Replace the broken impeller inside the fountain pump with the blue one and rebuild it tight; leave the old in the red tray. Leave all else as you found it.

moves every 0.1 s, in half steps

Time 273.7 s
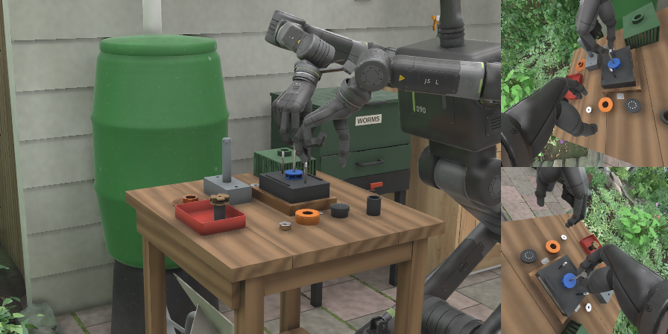C516 R527595652500600500443500418004t514537624i524554625m506559624r490543556l478541550e524538750 L539594610500600500587500451066t515494625i524413626m507413626r490459566l479461559e635552584

R501510504e500502498
R500510502
R500510502
R501512504
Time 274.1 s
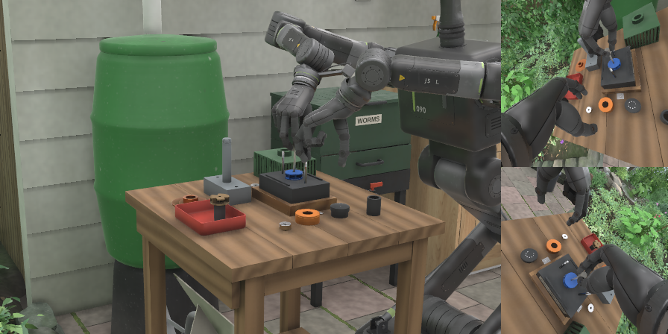C516 R527597652501600499443500418004t514537624i524554625m506559624r490543556l478541550e524539750 L539594610500600500587500451066t515494625i524413626m507413626r490459566l479461559e635552584

R501510504498500498500t500513495i499496498
R501510504
R501510504
R499510504
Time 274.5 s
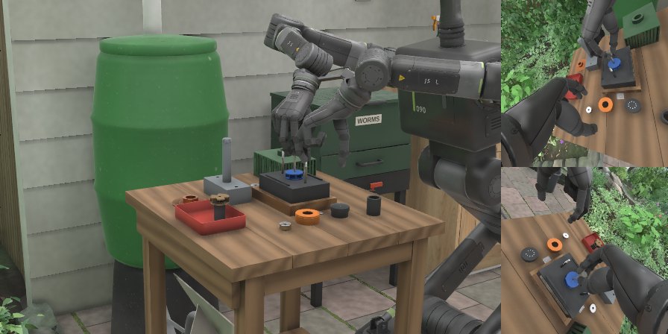C516 R527599652501600498443499418004t514538624i524555625m506559624r490543556l478541550e524540751 L539594610500600500587500451066t515494625i524413626m507413626r490459566l479461559e635552584

R499510504500500498500
R501510504498500498500
R501510504
R501510504
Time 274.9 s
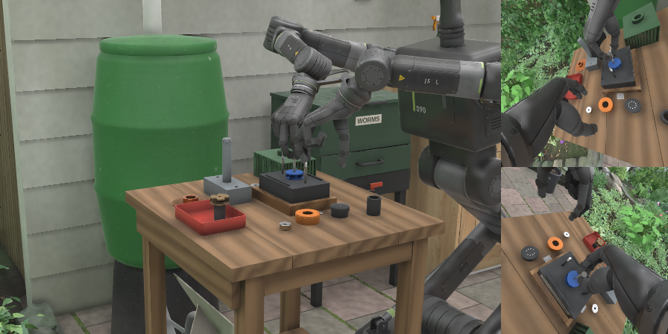C516 R527602652502600497443499418004t514538624i524555625m506559624r490543556l478541550e523542751 L539594610500600500587500451066t515494625i524413626m507413626r490459566l479461559e635552584

R500510502
R500510502
R500512502
R500512502
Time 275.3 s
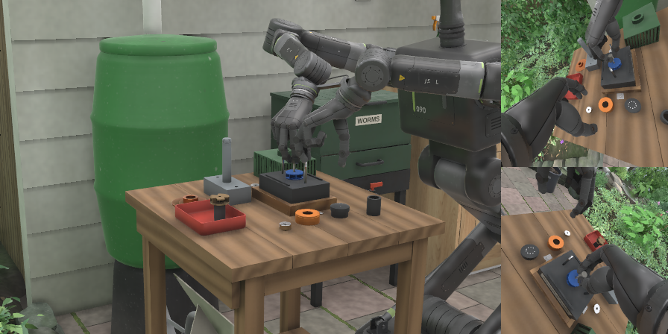C516 R527605652502600497443499418004t514538624i524555625m506559624r490543556l478541550e523543751 L539594610500600500587500451066t515494625i524413626m507413626r490459566l479461559e635552584

R501510504
R502510502
R500510502
R500510502
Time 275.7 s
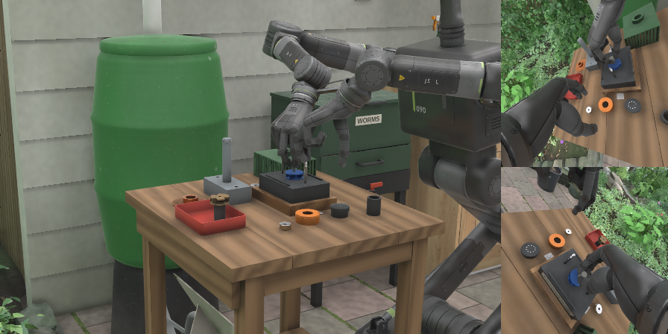C516 R527607652502600497443499418004t514538624i524555625m506559624r490543556l478541550e522545751 L539594610500600500587500451066t515494625i524413626m507413626r490459566l479461559e635552584

R501510504
R503508503
R500506502
R500502502
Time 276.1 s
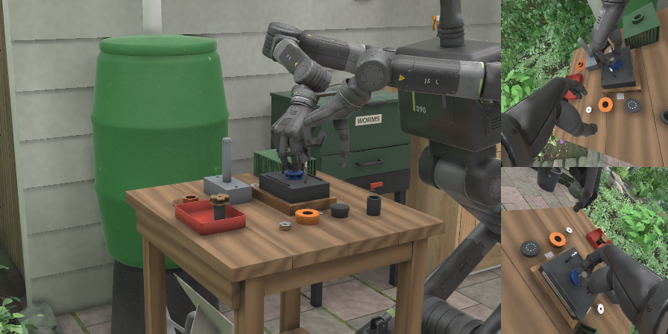C516 R527609652502600497443499418004t514538624i524555625m506559624r490543556l478541550e522546751 L539594610500600500587500451066t515494625i524413626m507413626r490459566l479461559e635552584

hold
R502498502
hold
hold
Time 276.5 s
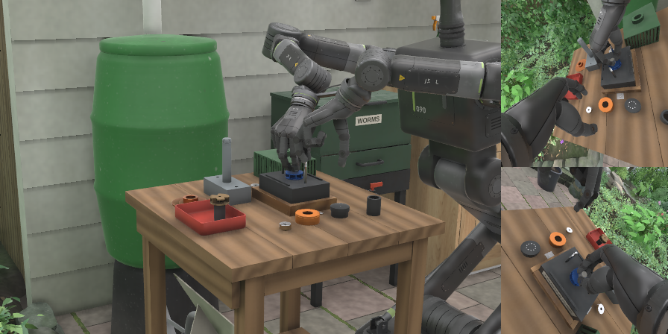C516 R527609652502600497443499418004t514538624i524555625m506559624r490543556l478541550e522546750 L539594610500600500587500451066t515494625i524413626m507413626r490459566l479461559e635552584

hold
Rt500507498i499497500m500494498 L497512507500494500500
Rt500501500i500499500m500499500 L492528512500486500500
R500498502500498500500t500499500i500501500m500501500 L487544517500474498500e493496504
R500496502t500499500m500502500 L486548519500466500500
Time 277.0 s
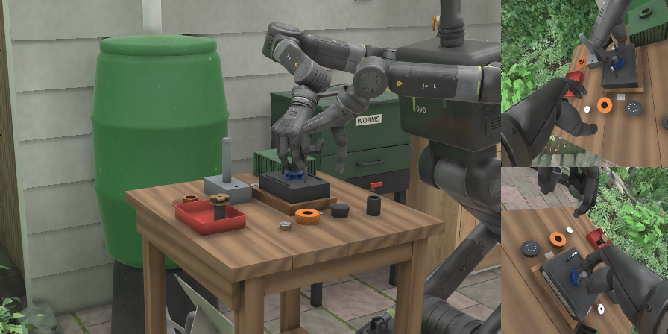C516 R527609652502600497444499417006t514536624i524555626m506560625r490543556l478541550e522546750 L537600612500600500591500459066t515494625i524413626m507413626r490459566l479461559e635552584

R500482502500500500500t500498500i500502500m500502500 L486548519498462500500
R499468504500502500500t500498500i500503500m500502500 L488550519500460500500
R489446504t500492500i500510500m500508500r500498502l500499502 L487546517500460500500
R471436508t501487500i500515500m500513500r500497504l501498505e507466515 L487546517500460500500
